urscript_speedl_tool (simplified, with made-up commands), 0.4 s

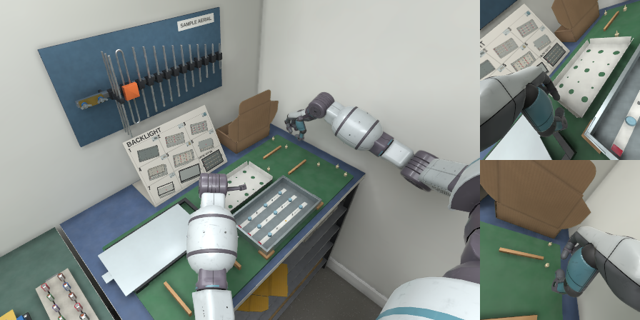R 271 833 1146, 0 100 0, -44 0 90, 16, tips 24 33 133, 26 83 135, 9 54 93. L -87 878 751, 1 100 0, 29 0 -96, 10, tips 24 -37 133, 26 -79 135, 9 -55 93. Base. Camera 1783, 1 65 76, 100 -1 0

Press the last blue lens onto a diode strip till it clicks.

right: speedl(in_tool([0.000, 0.000, 0.000, 0.00, 0.00, 0.00]), a=5)
right: rq_move(220)
right: set_thumb([0.000, 0.000, 0.000])
right: set_index([0.000, 0.000, 0.000])
right: set_middle([0.000, 0.000, 0.000])
left: speedl(in_tool([-0.110, -0.077, 0.010, -0.01, 0.00, -0.61]), a=5)
left: rq_move(235)
left: set_thumb([0.000, 0.000, 0.000])
left: set_index([0.000, 0.000, 0.000])
left: set_middle([0.000, 0.000, 0.000])
set_base([0.000, 0.000, 0.000])
